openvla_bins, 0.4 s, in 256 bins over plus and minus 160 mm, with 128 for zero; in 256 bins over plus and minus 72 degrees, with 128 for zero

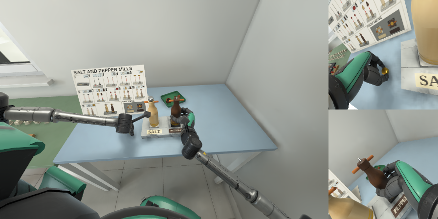R 67 20 571, -55 -27 79, 79 -48 38, 46, tips 15 14 124, 22 76 126, 4 76 125, -13 73 122, -28 90 109. L -186 127 613, 3 72 69, 54 57 -62, 9, tips 15 -31 124, 16 -65 125, 7 -44 69, -9 -40 61, -20 -40 55. Base. Head 21 40. Camera 529, -3 -71 -70

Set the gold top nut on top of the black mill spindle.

128 128 128 128 128 128 84 128 128 128 128 128 128 128 128 128 128 128 128 128 128 128 131 124 122 128 127 127 0 128 128 128 128 128 128 128 128 125 128 127 125 128 128 126 128 128 128 128 128
